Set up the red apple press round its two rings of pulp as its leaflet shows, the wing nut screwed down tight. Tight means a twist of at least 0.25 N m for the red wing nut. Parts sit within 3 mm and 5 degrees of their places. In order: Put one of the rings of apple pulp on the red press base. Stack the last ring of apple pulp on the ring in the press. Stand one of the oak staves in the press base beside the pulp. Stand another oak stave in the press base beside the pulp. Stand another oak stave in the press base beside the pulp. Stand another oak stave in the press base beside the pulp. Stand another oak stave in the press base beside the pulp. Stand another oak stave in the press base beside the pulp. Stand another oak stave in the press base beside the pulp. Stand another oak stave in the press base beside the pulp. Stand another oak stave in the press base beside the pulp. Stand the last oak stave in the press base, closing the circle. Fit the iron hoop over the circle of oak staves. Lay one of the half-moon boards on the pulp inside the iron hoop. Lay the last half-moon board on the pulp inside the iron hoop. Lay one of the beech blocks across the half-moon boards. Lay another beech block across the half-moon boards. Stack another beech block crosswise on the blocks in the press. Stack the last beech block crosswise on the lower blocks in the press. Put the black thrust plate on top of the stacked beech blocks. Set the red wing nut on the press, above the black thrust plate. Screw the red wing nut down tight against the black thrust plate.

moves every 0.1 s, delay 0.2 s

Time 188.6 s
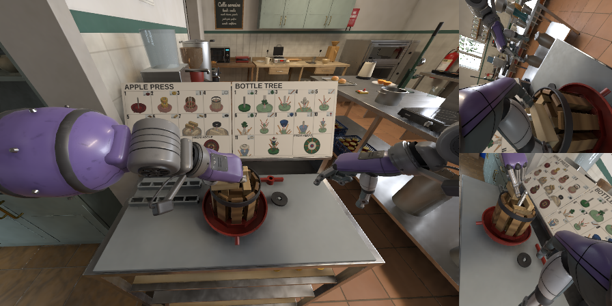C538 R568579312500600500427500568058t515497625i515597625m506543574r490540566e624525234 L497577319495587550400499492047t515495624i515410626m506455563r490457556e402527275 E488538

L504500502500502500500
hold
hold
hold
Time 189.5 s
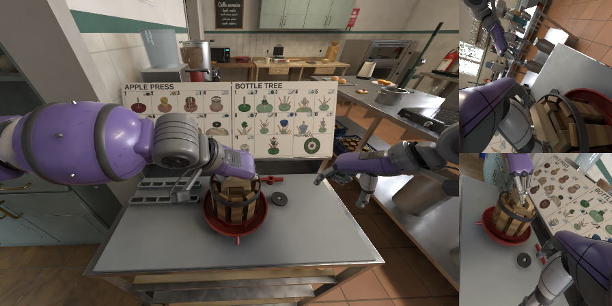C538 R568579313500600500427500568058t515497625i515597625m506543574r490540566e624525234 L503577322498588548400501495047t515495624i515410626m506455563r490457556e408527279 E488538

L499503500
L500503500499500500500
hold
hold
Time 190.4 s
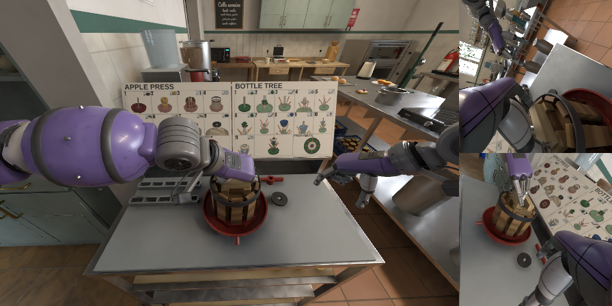C538 R568579312500600500427500568058t515497625i515597625m506543574r490540566e624525234 L503579322498588547400500496047t515495624i514410625m506455563r490457556e409528280 E488538

L499500499
L498500498499501499500
hold
L500501499
hold
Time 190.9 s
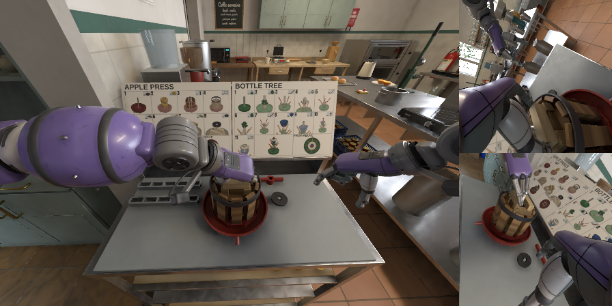C538 R568579312500600500427500568058t515497625i515597625m506543574r490540566e624525234 L502579321499589546400501496047t515495624i515410625m506455563r490457556e408528279 E488538

hold
hold
R494509506500496500500t500503500i500496500 L500500500t501488500i501512500
R487519513500491500500 L500499500t501500500i501500500
R481529521500487500500i500496500 Lt500501500i500499500
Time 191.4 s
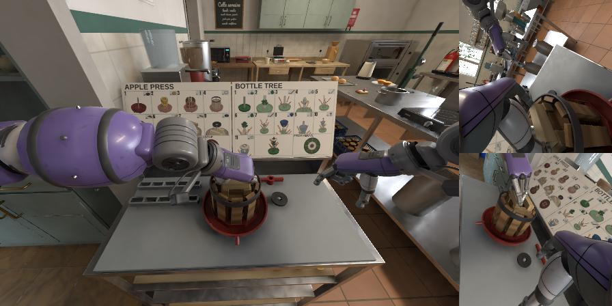C538 R568579313500600500427500568058t515497625i515597625m506543574r490540566e624525234 L502579321499589546400501496047t514495624i515410625m506455563r490457556e408528279 E488538

R475537527500484500500t500502500i500497500 Lt500502500i500499500
R471542530500483500500t500502500 Lt499502500i499498500
R472542529500484500500 L500499500t500502500i500498500
R472542528500484500500t500502500 L500492500t500506500i500494500m500501504r500501504
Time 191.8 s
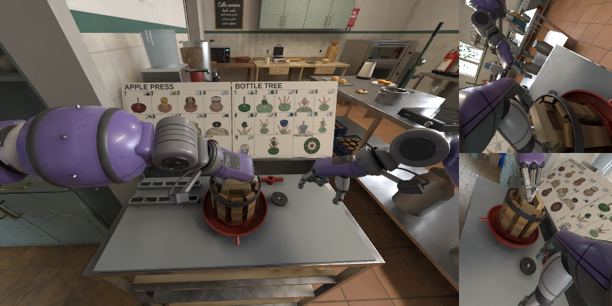C538 R560591321500600500415500553053t515500625i515592626m506543574r490540566e623530251 L502579321499589546400501496051t515497624i515408625m506455563r490457556e408528279 E488538

R474538527501484500500t501500500i500498500 L499485500i500496500m500502507r500502506
R481528520501487500500t501507500i501491500m500500498r500500498 L494485499499499500500m500502508r500503507
R488519512501491500500t500501500i501500500m500501500r500500501 L486487497498497500500m500500506r500501505
R494508506501496500500t500506500i501494500m500500499r500500499 L473490494496493500500m500499505r500501504
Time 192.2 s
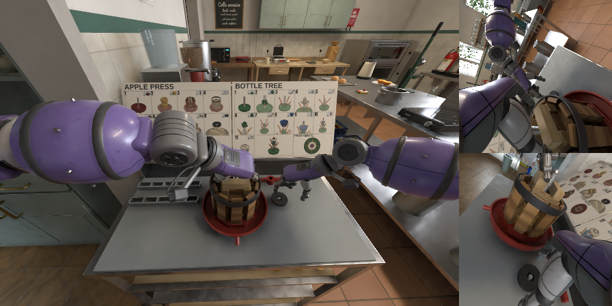C538 R548609333500600499405500531050t515502625i515590626m506543574r490540566e615542272 L502576321499589546400501496058t515503624i515402625m506457566r490458559e408526279 E488538

R498502502t499498500i499505500m500500501r500500501 L460492492493489499500e472492475
Ri499503500 L450496491491485499500e466494468
R500500500500500500500t500497499 L446501490489483498500r500500501e466500464
L446506490488481497500e469505463
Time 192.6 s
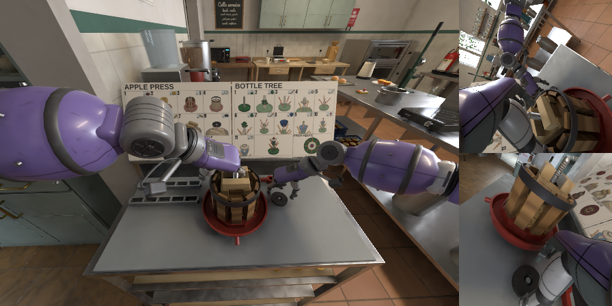C538 R545614337500600500403500523044t515506625i516586626m506544573r490540566e611546277 L494572319496591542401501489059t515504624i515402625m506457573r490460565e399523272 E488538

L445508490487479496500e471506460
L444511490487478495500e475507459
L445511491488479495500
L447511492489480494500
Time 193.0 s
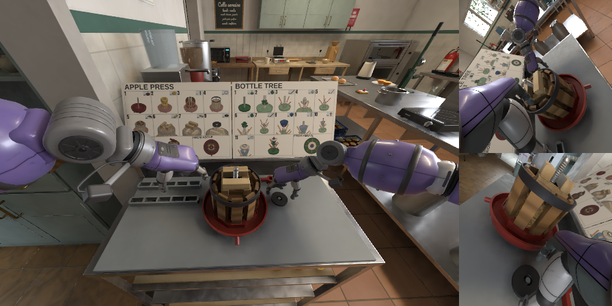C538 R545614337500600500403500523048t515504624i515590626m506543574r490540566e611546278 L467573313491597523409502459059t515504624i515402625m506456574r490460566e386524255 E488538

L451509493491482494500
L461507495493485495500
L476504497495490497500
L488502499497494498500
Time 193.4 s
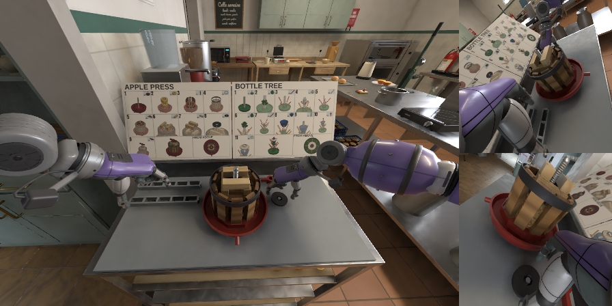C538 R545614337500600500403500523048t515503624i515590626m506543574r490540566e611546278 L445578309497600505425501434059t515504624i515402625m506456574r490460566e377529237 E488538

L496501500
hold
hold
R500507500
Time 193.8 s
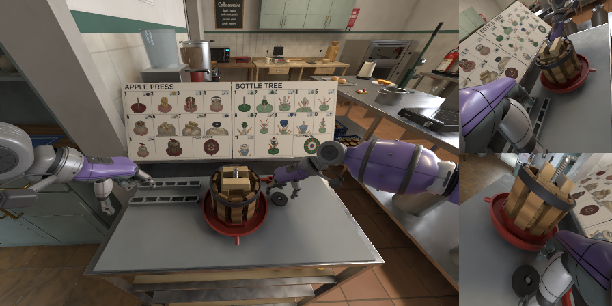C538 R545614337500600500403500523048t515503624i515590626m506543574r490540566e611546278 L438579308501600500432500426059t515504624i515402625m506456574r490460566e376530232 E488538

R499513499
R499514499
R500511500e498501503
R501507500
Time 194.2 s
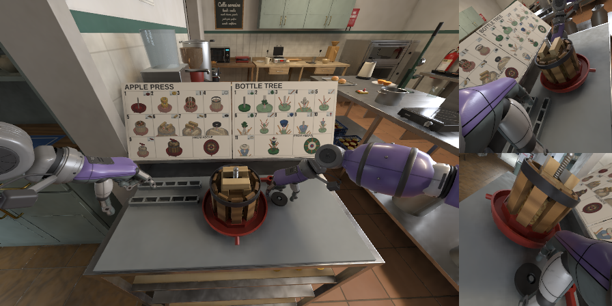C538 R544617337500600500403500523048t515503624i515590626m506543574r490540566e610547278 L438579308500600500432500426059t515504624i515402625m506456574r490460566e376530232 E488538

hold
R500500500
hold
Rt500504500i500499499
R500500500500499499500t500510500i500493499
R500501500t500513500i500489500
